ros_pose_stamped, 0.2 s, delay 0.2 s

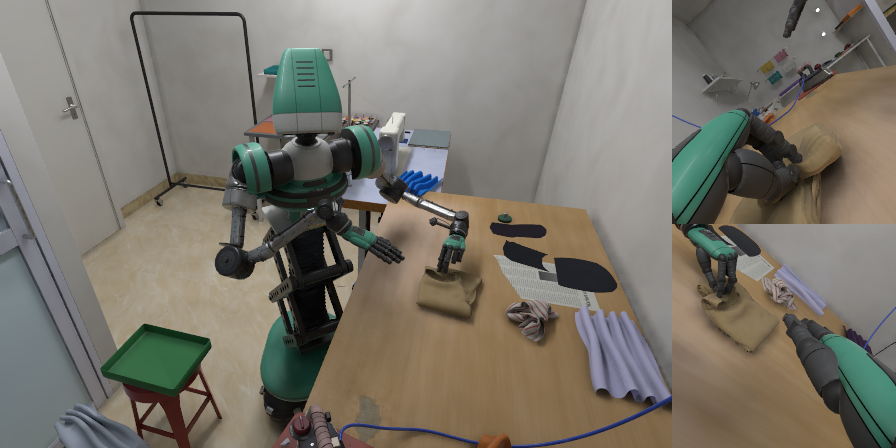R 389 46 976, 9 12 -99, 64 76 15, 30, tips 56 104 74, 27 144 97, 4 154 102, -18 145 98, -40 123 85. L 408 342 854, 37 -48 -80, -50 62 -60, 0, tips 19 -38 125, 28 -51 126, 5 -48 123, -10 -43 56, -22 -41 51. Base. Camera 1289 -510 1731, -77 38 -51, 45 89 -1
right_pose: {position: {x: 0.3888, y: 0.0459, z: 0.9759}, orientation: {x: 0.341, y: 0.937, z: 0.071, w: 0.022}}
right_gripper: {position: 0.0295}
right_thumb: {thumb_x: 0.0555, thumb_y: 0.1041, thumb_z: 0.0742}
right_index: {index_x: 0.0269, index_y: 0.1437, index_z: 0.0969}
right_middle: {middle_x: 0.0044, middle_y: 0.1536, middle_z: 0.1018}
right_ring: {ring_x: -0.0176, ring_y: 0.1447, ring_z: 0.0977}
right_little: {little_x: -0.0399, little_y: 0.1231, little_z: 0.0853}
left_pose: {position: {x: 0.4083, y: 0.3419, z: 0.8545}, orientation: {x: -0.315, y: 0.894, z: -0.302, w: 0.101}}
left_gripper: {position: 0.0000}
left_thumb: {thumb_x: 0.0190, thumb_y: -0.0383, thumb_z: 0.1245}
left_index: {index_x: 0.0280, index_y: -0.0510, index_z: 0.1256}
left_middle: {middle_x: 0.0053, middle_y: -0.0480, middle_z: 0.1234}
left_ring: {ring_x: -0.0099, ring_y: -0.0431, ring_z: 0.0559}
left_little: {little_x: -0.0216, little_y: -0.0414, little_z: 0.0511}
base: {forward: 0.0000, left: 0.0000, turn_left: 0.000}

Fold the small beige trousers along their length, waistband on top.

right_pose: {position: {x: 0.3890, y: 0.0458, z: 0.9758}, orientation: {x: 0.341, y: 0.937, z: 0.071, w: 0.022}}
right_gripper: {position: 0.0294}
right_thumb: {thumb_x: 0.0559, thumb_y: 0.1036, thumb_z: 0.0741}
right_index: {index_x: 0.0269, index_y: 0.1436, index_z: 0.0970}
right_middle: {middle_x: 0.0045, middle_y: 0.1537, middle_z: 0.1017}
right_ring: {ring_x: -0.0176, ring_y: 0.1448, ring_z: 0.0975}
left_pose: {position: {x: 0.4083, y: 0.3425, z: 0.8559}, orientation: {x: -0.317, y: 0.899, z: -0.287, w: 0.096}}
left_thumb: {thumb_x: 0.0160, thumb_y: -0.0373, thumb_z: 0.1225}
left_index: {index_x: 0.0235, index_y: -0.0602, index_z: 0.1252}
left_middle: {middle_x: 0.0064, middle_y: -0.0616, middle_z: 0.1244}
left_ring: {ring_x: -0.0099, ring_y: -0.0421, ring_z: 0.0610}
left_little: {little_x: -0.0206, little_y: -0.0399, little_z: 0.0561}
base: {forward: -0.0001, left: -0.0001, turn_left: 0.000}
